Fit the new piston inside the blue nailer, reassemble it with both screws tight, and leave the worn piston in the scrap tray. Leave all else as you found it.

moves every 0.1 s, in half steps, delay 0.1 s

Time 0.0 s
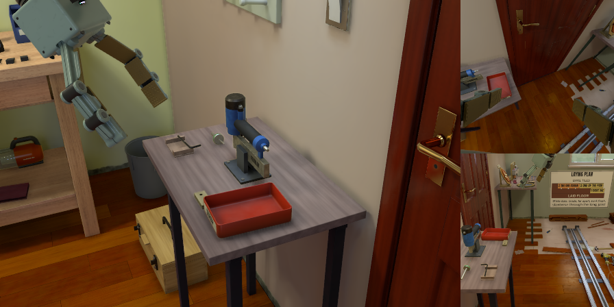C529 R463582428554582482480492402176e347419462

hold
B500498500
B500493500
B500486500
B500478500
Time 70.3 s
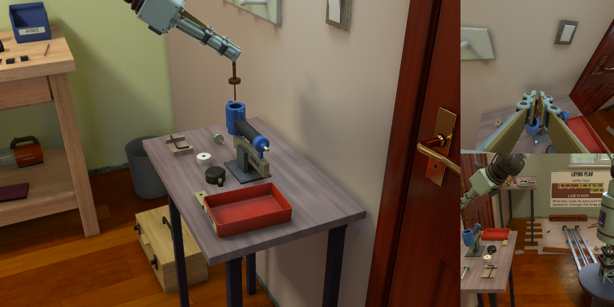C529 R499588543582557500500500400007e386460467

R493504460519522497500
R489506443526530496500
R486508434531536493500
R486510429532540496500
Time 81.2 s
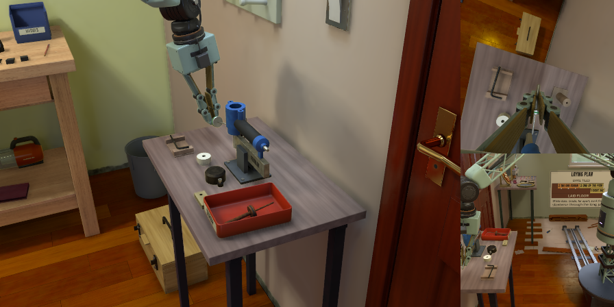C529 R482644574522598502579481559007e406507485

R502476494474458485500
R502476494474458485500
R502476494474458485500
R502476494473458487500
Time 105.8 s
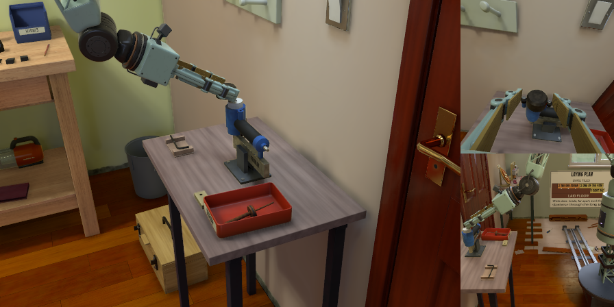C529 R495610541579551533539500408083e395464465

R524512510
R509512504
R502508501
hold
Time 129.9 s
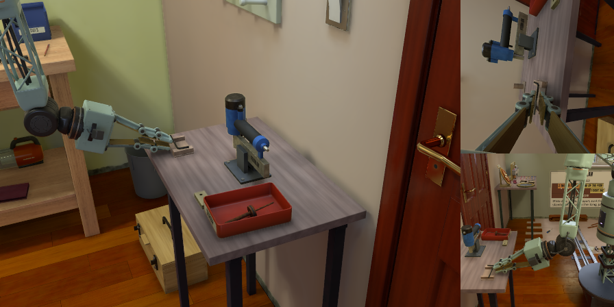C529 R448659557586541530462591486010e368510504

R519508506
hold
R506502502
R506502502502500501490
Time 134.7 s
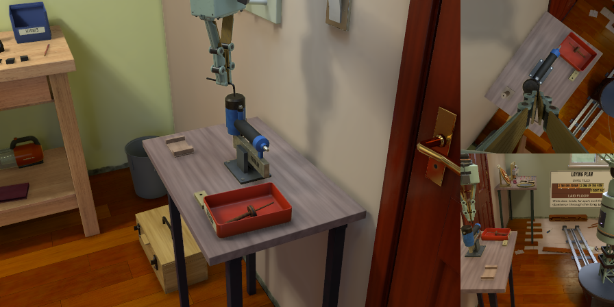C529 R496604541499600497439497421003e419484462

R513508495497498501500
hold
hold
R500500500498500499500
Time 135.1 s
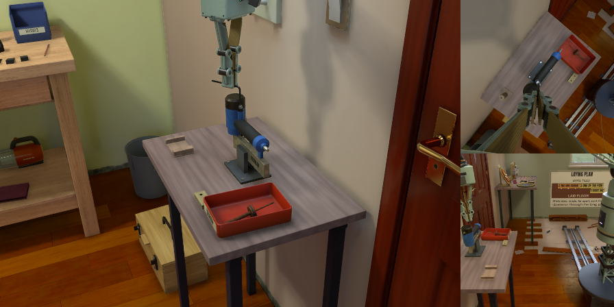C529 R498605541499600496440496420003e421487462

hold
hold
R504504502500510500500
R507510505502520501500
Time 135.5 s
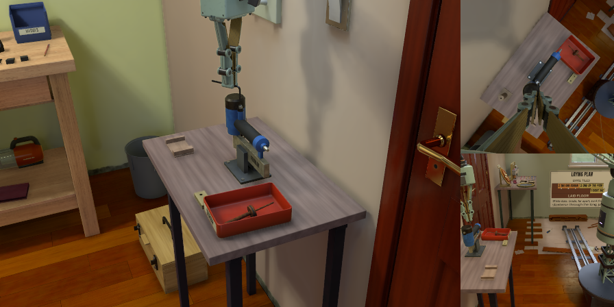C529 R498605541499600495438496422003e421488463

R508516506504532502500
R508520506504538500500
R507520505503530499500
R502518505503516499500
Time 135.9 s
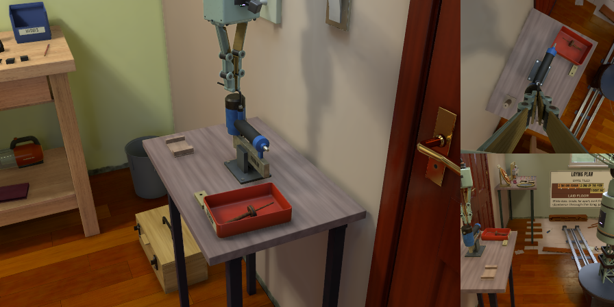C529 R500609542498600498421497438003e423491463

R501512503
R500506500501502498500
R502502501500510500500
R506502502500520500500
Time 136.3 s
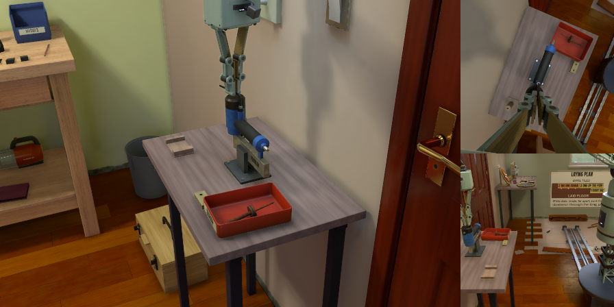C529 R500611543498600499418498442003e423491463

R509502504499532502500
R511502505500542500500
R514502504500554500500
R516502502501562498500
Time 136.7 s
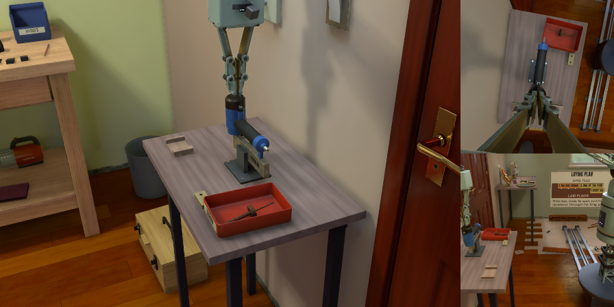C529 R502611544497600499405497469003e425494463

R519502501500570500500
R522502498498576499500
R523502497498578499500
R521502491501578498500
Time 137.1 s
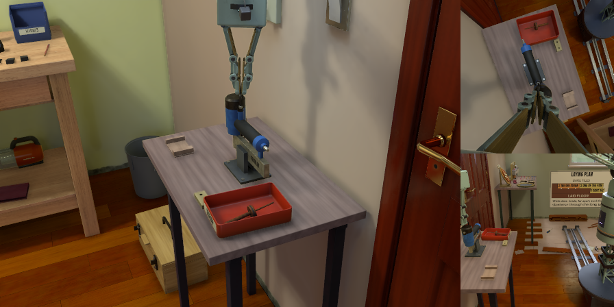C529 R506611544496600500402496521003e428499463

R520502489501578498500
R519502486499580497500
R517502485496580498500
R514502482496580498500
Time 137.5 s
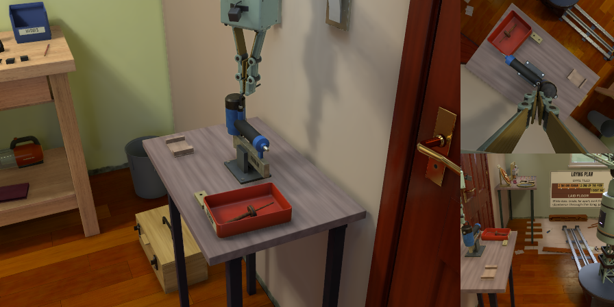C529 R510611542498600503429496570003e429497460

R513502479498580499500
R509502478497580501500
R507502479497574501500
R504502480496568500500
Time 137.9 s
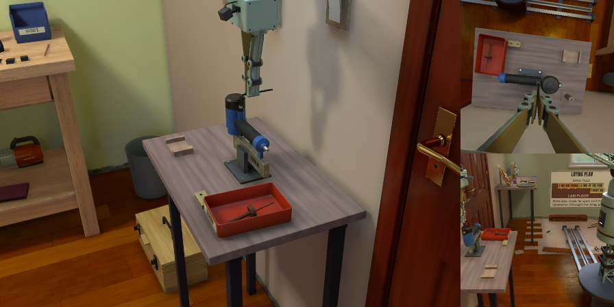C529 R512611538499600504476496597003e430492457

R501502481496560500500
R500502485497554501500
R497502486497546501500
R498502488497538501500
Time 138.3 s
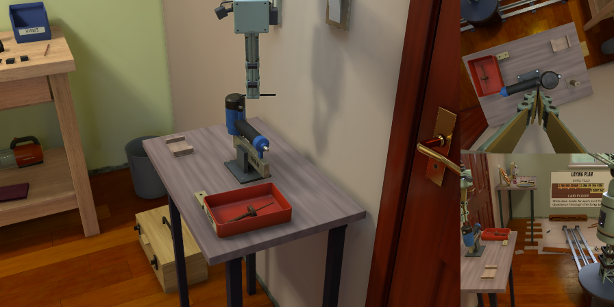C529 R512611535501600504511496599003e429489456

R498502490497530501500
R497502492499524502500
R498502495499516502500
hold
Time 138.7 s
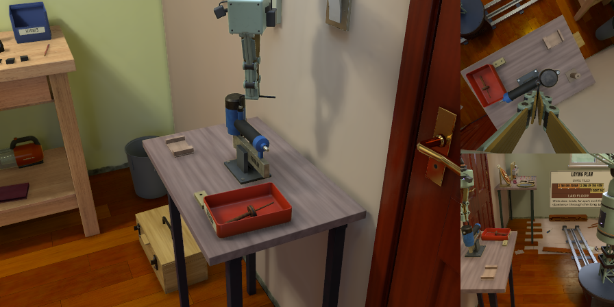C529 R512611534501600504525496597003e429488455

hold
R499502502499490502500
R500500504499476502500
R500494504499478502500
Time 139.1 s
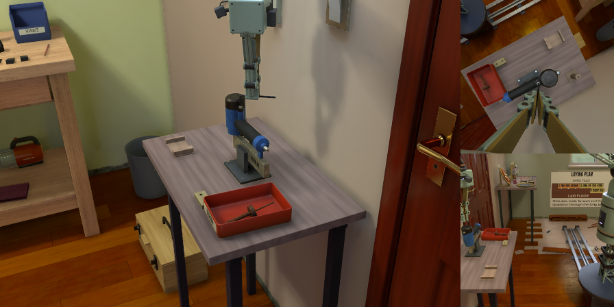C529 R512611534500600503518497598003e429489456

R500486506500484500500
R497474512499478497500
R494466519499466497500
R490474528498458499500
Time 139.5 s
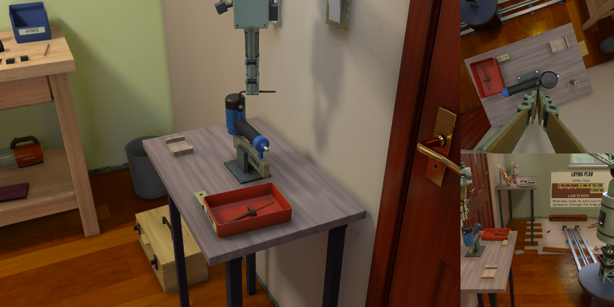C529 R512606537500600503500497600003e428489456

R488488534500454500500
R486498540500452500500
R485496541500452500500
R486500540500452500500
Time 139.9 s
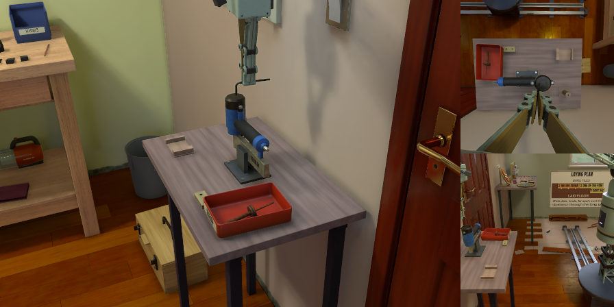C529 R509604544500600502466498594003e427495461

R485502535500452500500
R484502532502450501500
R481504529502452501500
R481504529500452500500
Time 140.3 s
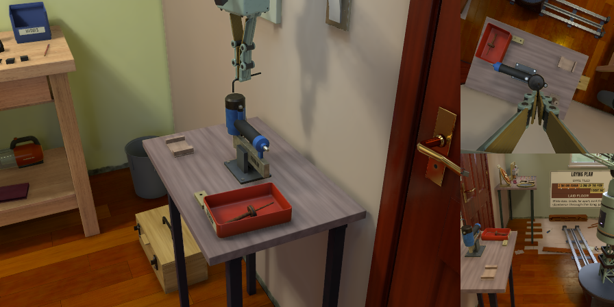C529 R506604551498600502435497576003e426501466

R481502529500452500500
R484504528500452500500
R486506524500456500500
R488502519500466500500
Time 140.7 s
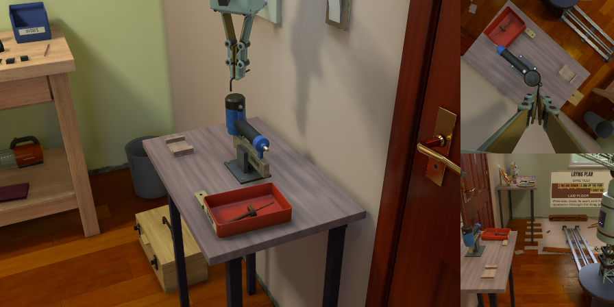C529 R502605557498600501413498549003e425506470

R490500513500478500500
R495502507502488501500
hold
R500500500
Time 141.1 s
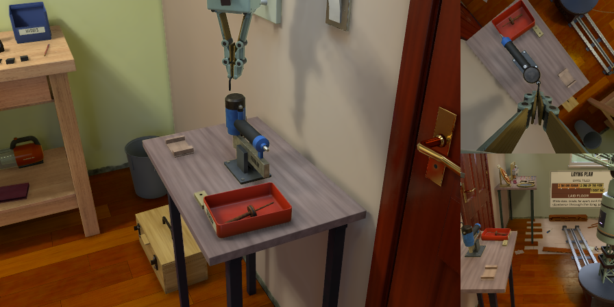C529 R501605559498600501408498539003e424507471

hold
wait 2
R499500502
hold
hold
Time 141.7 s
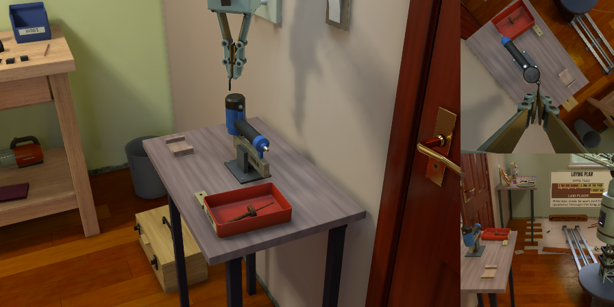C529 R501605559498600502408497539003e424507471

R500500500499500502500
hold
hold
R497502501499490497500
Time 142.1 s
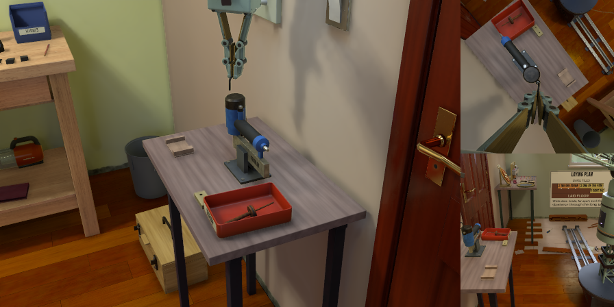C529 R501605559497600501408497540003e425509471

R495508502500480496500
R490514504498470495500
R490518504499464493500
R492520503500472496500
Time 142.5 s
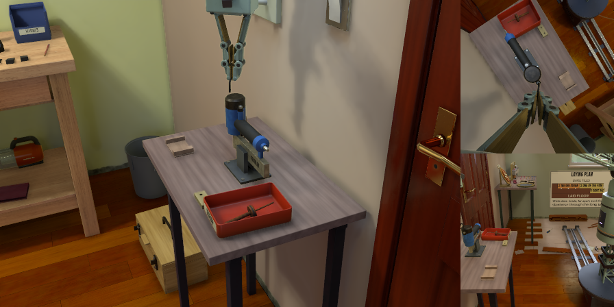C529 R499607560499600500403499524003e422506472

R496516500501484498500
R500512500
R500508500500500500500
R504504500500510500500
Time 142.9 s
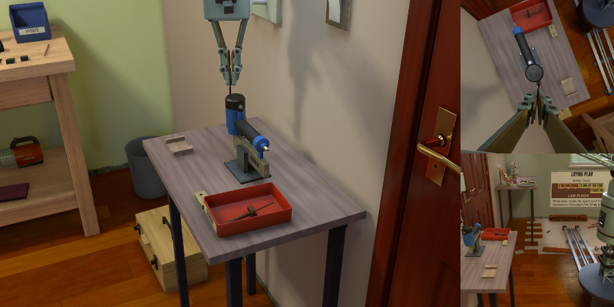C529 R499611560501600500401501513003e422506472

R507502499500520500500
R510502498500532500500
R512502496501542498500
R513500495501552498500
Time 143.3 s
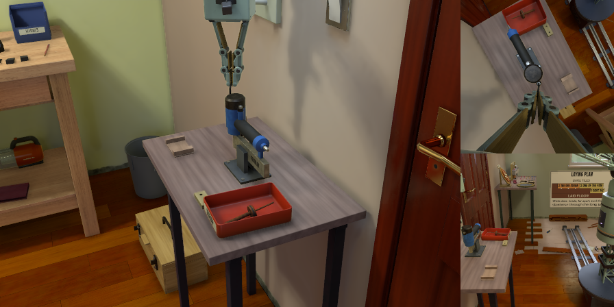C529 R500611560501600500405501530003e423508472

R516500492501562498500
R515502489500570500500
R516502487498574499500
R513502484499576497500
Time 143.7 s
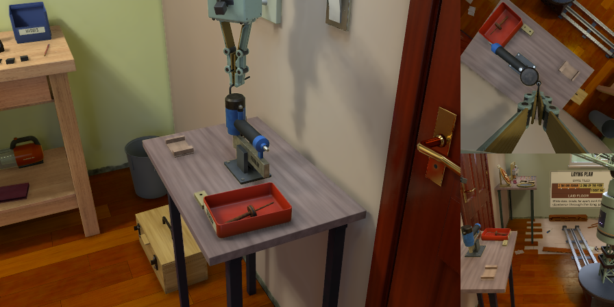C529 R503611558500600500428500569003e425509471

R512502481498578499500
R508502480498578499500
R507502479496578498500
R502502479496580498500
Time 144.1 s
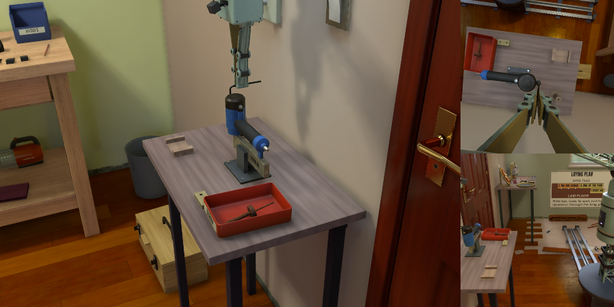C529 R505611554500600500475500597003e426506468

R498502478497580501500
R497502477497580501500
R494502478497580501500
R491502481497576503500
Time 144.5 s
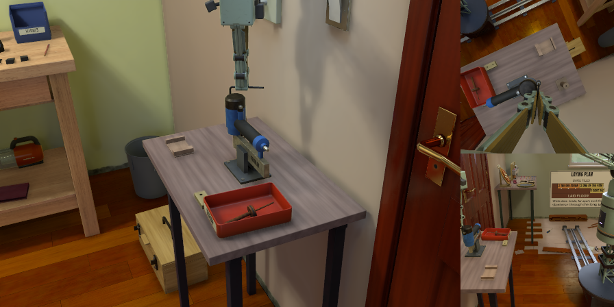C529 R505611549502600500529499596003e425498466

R490502483498570504500
R488502486497562503500
R489502489498554504500
R490502492498546506500
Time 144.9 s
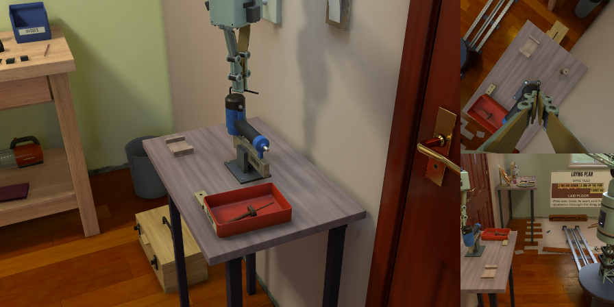C529 R504611546501600499567500574003e424495464

R490502494499540502500
R492502494499532502500
R493500497499526502500
hold
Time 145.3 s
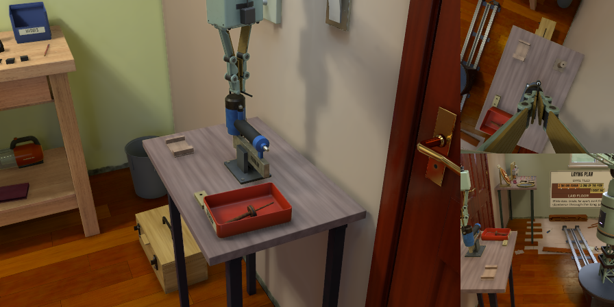C529 R502611545501600499582500558003e424493464

hold
hold
R501500503499492502500
R503500503499480502500
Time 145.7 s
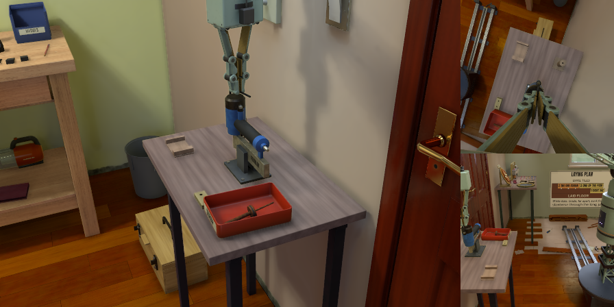C529 R502611545500600499583501556003e424494464

R500494504500480500500
R494484504499486497500
R481470505495482496500
R468464508493472497500
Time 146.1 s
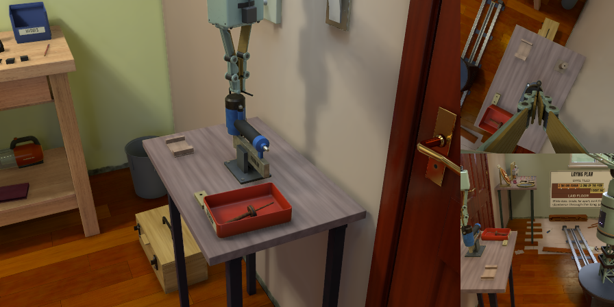C529 R502609546501600498575501566003e422493465

R460476507489462495500
R453492509486454492500
R450502510484452491500
R450504510484450491500
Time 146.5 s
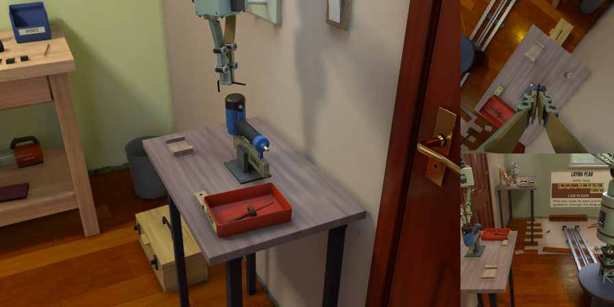C529 R493605547506599492553504585003e414486468

R452508510484450491500
R451506508484450491500
R453506509485452489500
R452508510484452491500
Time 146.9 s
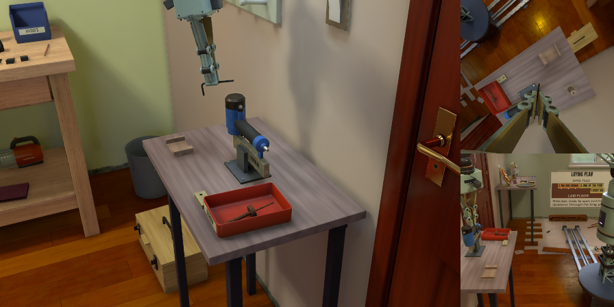C529 R483607549517597485520511597003e403481473

R450506510484450491500
R453508509486450492500
R453510509486452492500
R457512510486452492500
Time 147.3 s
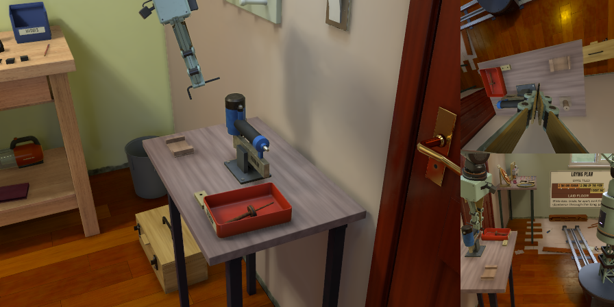C529 R473609551530594484485521596003e392475476

R466522510486452492500
R475534509486450492500
R481542509486450492500
R485542511486452492500
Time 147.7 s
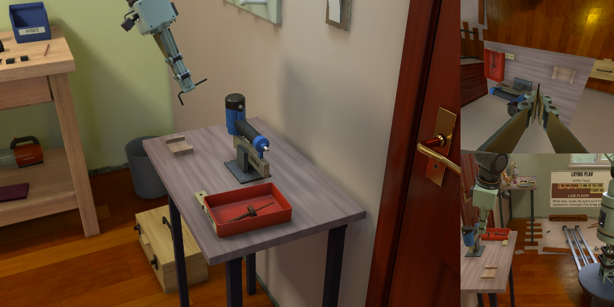C529 R467614553541590487453533582003e385473478

R487544510488452493500
R485546509488450493500
R485546509489450491500
R485546509487450490500
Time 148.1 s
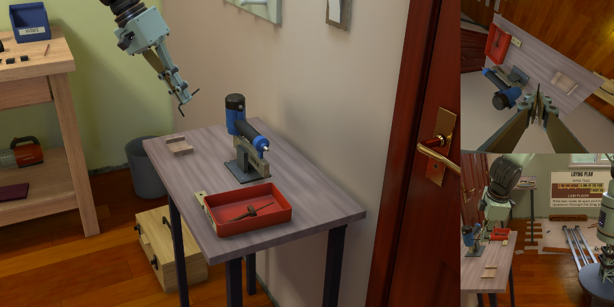C529 R464624555550587494430544557003e382474481

R487546510486450492500
R487546510486450492500
R485546509488450493500
R485548509488450493500
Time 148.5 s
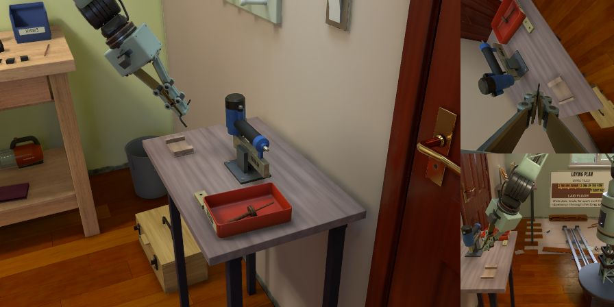C529 R461634558556583504419553523003e380476483

R486546507488450493500
R488546508488452493500
R489546506490456494500
R490550504490460494500
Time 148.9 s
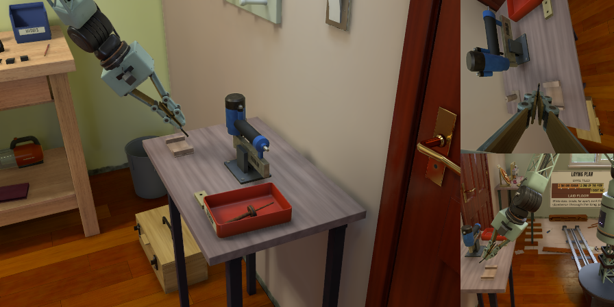C529 R458643560557581516420559488003e381479484

R491546501493468495500
R492538499495480496500
R489530495498490499500
R487528495
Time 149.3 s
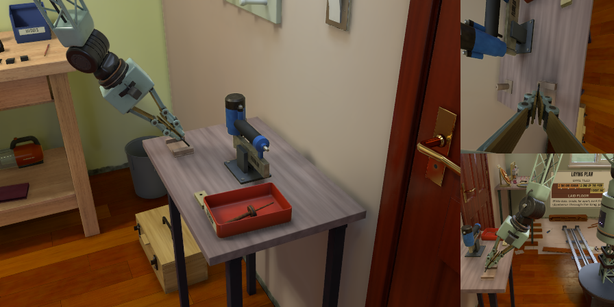C529 R456652559556579523426561470003e383483486

R487530495
R492532494
R499524497
R501514498499500502510
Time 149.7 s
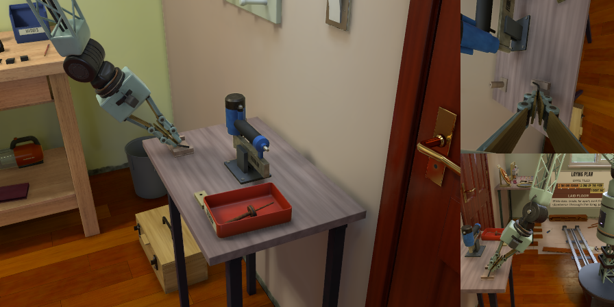C529 R453658559556580524427561469004e383487488

R501504498499500502505
hold
R500502500
hold
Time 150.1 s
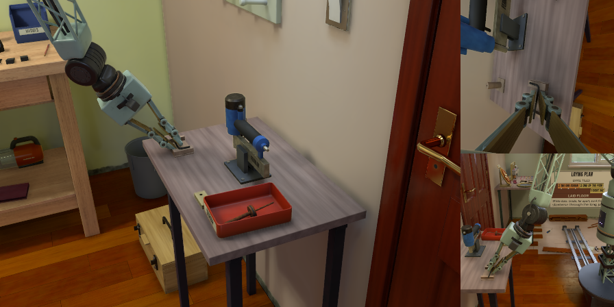C529 R454659558555580524426560469011e383487488

hold
hold
R496494498
R492486494
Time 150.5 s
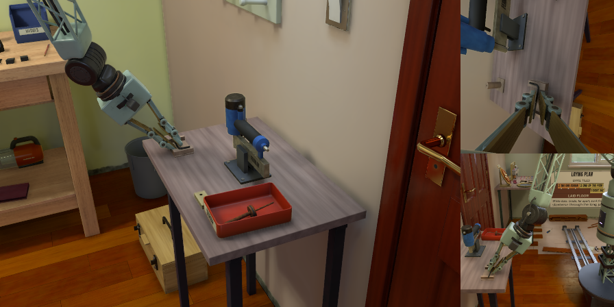C529 R454659559555580524426560469011e383487488

R483470489
R477456482
R474442470
R472434458498500499529
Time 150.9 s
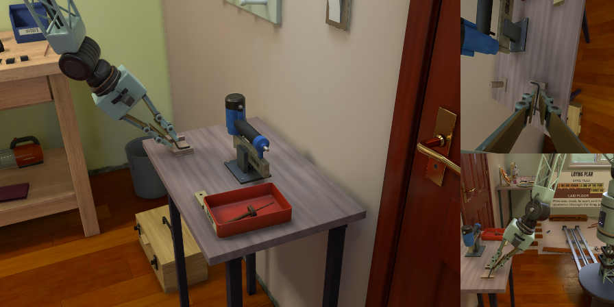C529 R450652556555580524426560469011e379478484

R473430450
R477432451
R483446463
R488464476
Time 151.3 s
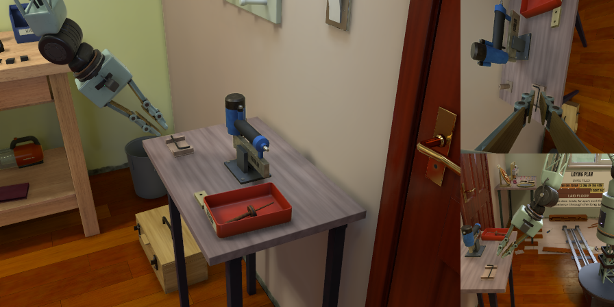C529 R444637546556579525427561469027e375464476

R495486487
hold
hold
hold
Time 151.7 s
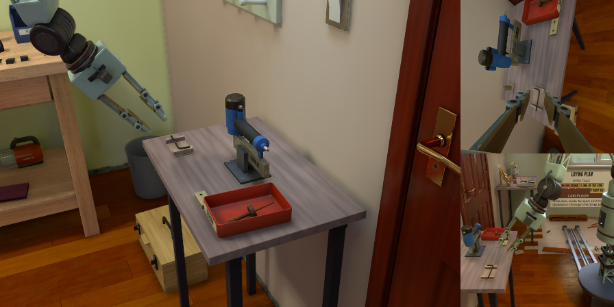C529 R443634544555580524427560469040e374462475

hold
hold
hold
hold
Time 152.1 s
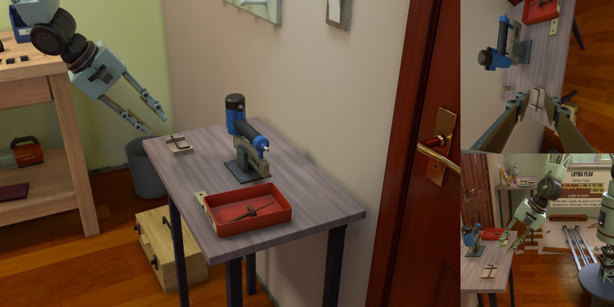C529 R443634544556580524427560469040e374462475

hold
hold
hold
hold
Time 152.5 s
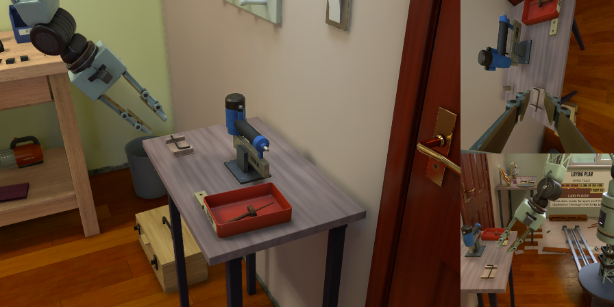C529 R443634544556580524427560469040e374462475

hold
hold
hold
hold
